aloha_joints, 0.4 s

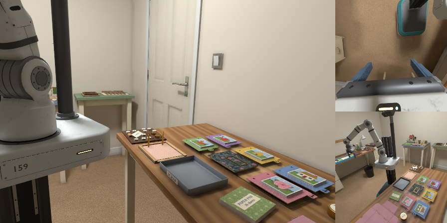R joints 56 11 113 0 56 -56, 305 -365 298, 0 0 -100, 0 100 0, 110. Torso joints 542. Base. Camera 748 -123 363, -70 68 -22, 69 72 4
[0.983, 0.190, 1.976, 0.000, 0.979, -0.983, 1.00, 0.542, 0.000, 0.000, 0.000]

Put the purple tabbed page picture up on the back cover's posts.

[0.996, 0.191, 1.975, 0.007, 0.980, -1.008, 1.00, 0.542, 0.082, 0.003, 0.250]
